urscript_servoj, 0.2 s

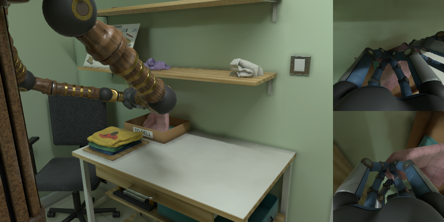R joints 8 48 -80 69 -26 -46 -48, 912 162 211, 93 24 -29, -38 69 -62, 6, tips 0 -13 175, 10 1 173, 1 12 174, -10 -3 173. L joints 59 54 -101 81 -14 -5 -146, 909 247 198, 87 -41 -28, -6 -64 76, 4, tips 0 12 174, 11 3 173, -2 -12 175, -12 -1 175. Torso joints 452. Base. Camera -358 -874 617, 76 59 -28, 61 -79 -4
servoj([0.1335, 0.8291, -1.3905, 1.2076, -0.4559, -0.7965, -0.8339]) # right
rq_move(247) # right
set_thumb([0.000, -0.013, 0.175]) # right
set_index([0.010, 0.001, 0.173]) # right
set_middle([0.001, 0.012, 0.174]) # right
set_ring([-0.010, -0.003, 0.173]) # right
servoj([1.0290, 0.9509, -1.7627, 1.4109, -0.2527, -0.0807, -2.5563]) # left
rq_move(249) # left
set_thumb([0.000, 0.012, 0.174]) # left
set_index([0.011, 0.003, 0.173]) # left
set_middle([-0.002, -0.012, 0.175]) # left
set_ring([-0.012, -0.001, 0.175]) # left
set_torso([0.452])
set_base([0.000, 0.000, 0.0000])

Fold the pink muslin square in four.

servoj([0.0907, 0.8644, -1.3712, 1.1105, -0.4374, -0.7431, -0.8088]) # right
rq_move(255) # right
set_thumb([0.000, 0.001, 0.166]) # right
set_index([-0.013, 0.000, 0.157]) # right
set_middle([0.000, -0.011, 0.158]) # right
set_ring([0.011, 0.000, 0.158]) # right
servoj([0.9612, 0.9591, -1.7238, 1.3226, -0.2493, -0.0494, -2.5398]) # left
rq_move(255) # left
set_thumb([0.000, -0.002, 0.165]) # left
set_index([-0.011, 0.000, 0.158]) # left
set_middle([0.000, 0.012, 0.157]) # left
set_ring([0.012, 0.000, 0.157]) # left
